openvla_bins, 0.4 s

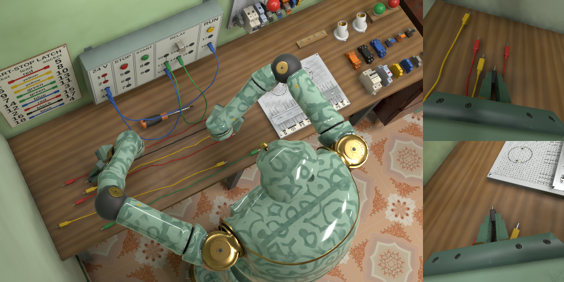R 78 -109 1953, 25 -30 92, 88 47 -9, 11. L -394 121 1823, -66 52 54, -46 -85 26, 11. Base. Camera 2606, 10 -33 -94

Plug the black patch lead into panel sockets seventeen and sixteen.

140 139 103 128 128 128 0 156 144 89 132 133 137 0 128 128 128
